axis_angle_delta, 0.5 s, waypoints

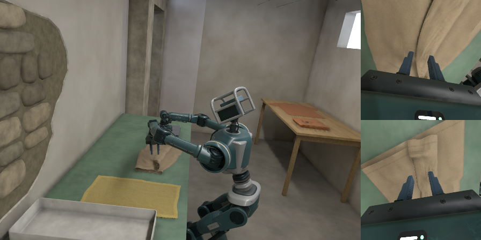R 575 -144 65, -13 -3 -99, -96 -26 13, 35. L 520 79 63, -12 -5 -99, -90 -42 13, 35. Base. Camera -362 1502 866, 43 -85 -31, -87 -47 10

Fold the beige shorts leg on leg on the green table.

right position: 0.0 0.1 -4.2
left position: 0.0 0.0 -4.1; rotation: -0.86 0.51 -0.01 0.5
base: 0.0 0.0 0.0
